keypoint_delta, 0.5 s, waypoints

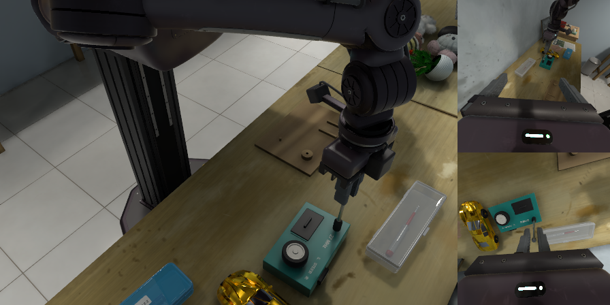R 163 484 375, 0 100 0, 75 0 66, 14. L 367 349 715, -30 39 -87, -95 -7 29, 110. Base. Camera 619, -3 72 70, 100 5 0

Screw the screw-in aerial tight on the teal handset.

R500499500536500490465500511 L500500500499500500499500500 B500500500
